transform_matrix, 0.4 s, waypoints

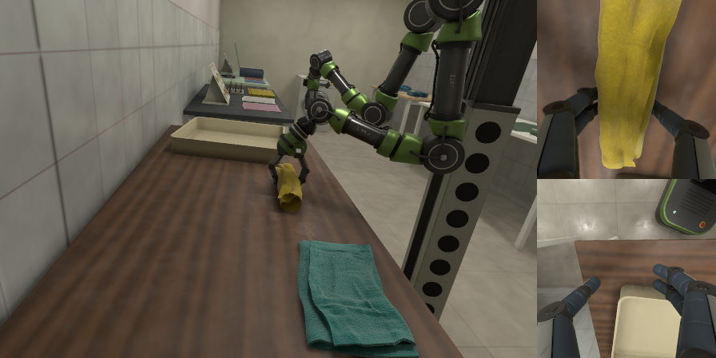R 471 -424 993, 0 -1 -100, -43 90 0, 72, tips 0 -45 145, 12 44 147, -12 44 146. L 417 222 863, 0 0 -100, 94 33 0, 51, tips 0 34 145, 12 -34 147, -12 -35 147. Base. Camera 247 1174 1249, 22 -90 -37, -96 -27 10
right matrix: -0.905 -0.426 -0.002 0.471 -0.426 0.905 -0.005 -0.424 0.004 -0.004 -1.000 0.993; gripper: 0.072; thumb: 0.000 -0.045 0.145; index: 0.012 0.044 0.147; middle: -0.012 0.044 0.146
left matrix: -0.335 0.942 0.004 0.417 0.942 0.335 0.003 0.222 0.002 0.005 -1.000 0.863; gripper: 0.051; thumb: 0.000 0.034 0.145; index: 0.012 -0.034 0.147; middle: -0.012 -0.035 0.147
base: 0.000 0.000 0.000

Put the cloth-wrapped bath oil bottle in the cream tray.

right matrix: -0.905 -0.426 -0.002 0.471 -0.426 0.905 -0.006 -0.424 0.004 -0.004 -1.000 0.993; gripper: 0.073; thumb: 0.000 -0.046 0.145; index: 0.012 0.045 0.147; middle: -0.012 0.045 0.146
left matrix: -0.314 0.949 0.003 0.459 0.949 0.314 0.007 0.146 0.006 0.005 -1.000 0.954; gripper: 0.036; thumb: 0.000 0.007 0.136; index: 0.012 -0.013 0.141; middle: -0.012 -0.013 0.141
